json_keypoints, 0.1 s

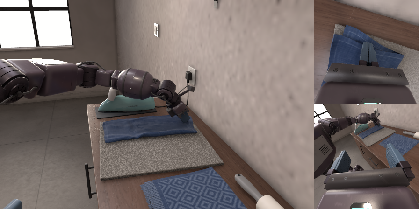R 537 -61 1164, -25 97 -7, 97 24 -8, 94. L 471 795 897, 36 41 -84, 74 -67 0, 0. Camera 832 -159 1395, -43 81 -39, 88 47 1
{"right": {"points": [566.8, -177.3, 1172.2, 482.0, -75.1, 1168.7, 592.3, -47.5, 1159.5]}, "left": {"points": [427.8, 746.3, 997.3, 478.9, 788.7, 896.9, 463.9, 802.1, 897.0]}}

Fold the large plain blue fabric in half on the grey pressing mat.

{"right": {"points": [566.9, -177.2, 1172.2, 482.1, -75.0, 1168.8, 592.3, -47.4, 1159.6]}, "left": {"points": [437.0, 747.1, 997.3, 491.0, 786.6, 896.9, 472.8, 803.8, 897.0]}}
